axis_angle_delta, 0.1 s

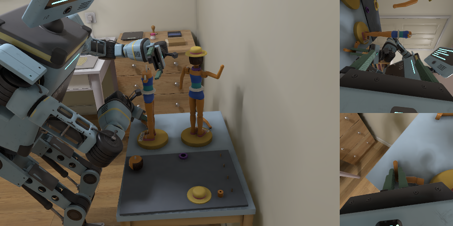R 395 157 29, 46 53 -71, 77 -63 2, 11. L 442 271 243, -12 -99 -6, -22 -4 97, 110. Base. Camera 595 -1066 741, -6 87 -49, 100 4 -5

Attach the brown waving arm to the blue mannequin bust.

right position: 0.0 0.0 4.0; rotation: -0.68 0.65 -0.35 0.1; gripper: 0.8
left position: 0.0 0.0 0.0
